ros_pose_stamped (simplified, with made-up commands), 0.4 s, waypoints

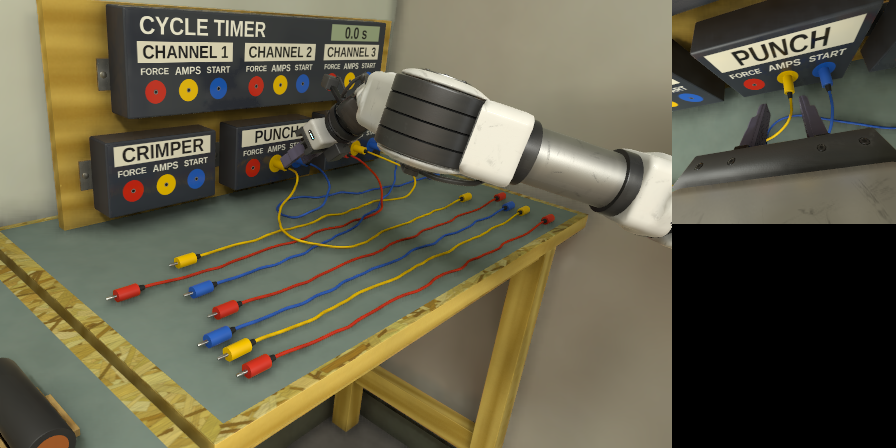R 872 -257 95, 72 -26 -65, -34 -94 0, 42. Base. Camera 474 673 378, 29 -88 -38, -93 -35 9
pose: {position: {x: 0.8717, y: -0.2573, z: 0.0948}, orientation: {x: 0.894, y: -0.157, z: 0.414, w: 0.070}}
gripper: {position: 0.0417}
base: {forward: 0.0000, left: 0.0000, turn_left: 0.000}

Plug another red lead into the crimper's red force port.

pose: {position: {x: 0.8367, y: -0.1188, z: 0.1063}, orientation: {x: 0.906, y: 0.065, z: 0.418, w: -0.032}}
